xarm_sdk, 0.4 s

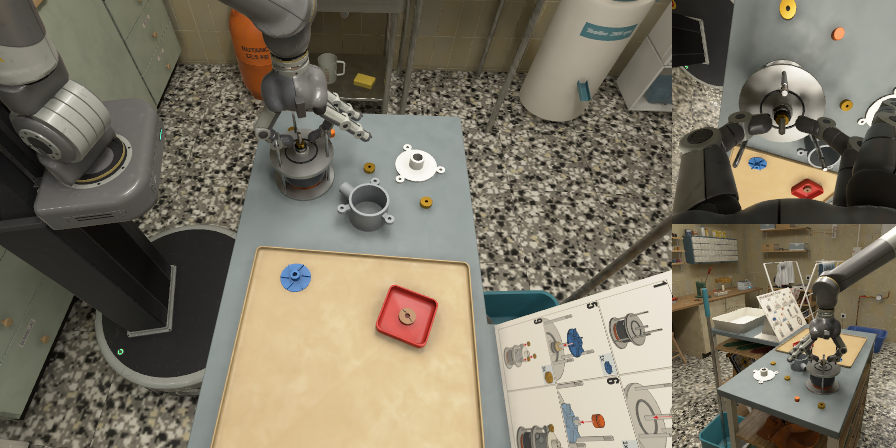R 475 -32 972, 0 0 -100, 99 11 0, 28, tips 0 -27 158, 30 123 158, 0 24 161, -30 124 158. Camera 476 -603 1563, 6 53 -85, 99 -14 -2
arm.set_servo_cartesian([475.0, -32.0, 971.9, 179.9, 0.3, 96.4])
arm.set_gripper_position(156)
arm.move_thumb(0.0, -26.8, 157.6)
arm.move_index(30.3, 123.1, 158.4)
arm.move_middle(0.0, 24.5, 160.5)
arm.move_ring(-30.3, 123.7, 157.8)

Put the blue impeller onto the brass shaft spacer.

arm.set_servo_cartesian([474.7, -31.7, 1007.9, 179.9, 0.3, 96.4])
arm.set_gripper_position(159)
arm.move_thumb(0.0, -26.7, 157.6)
arm.move_index(30.3, 126.4, 156.1)
arm.move_middle(0.0, 24.3, 160.4)
arm.move_ring(-30.3, 124.7, 156.9)
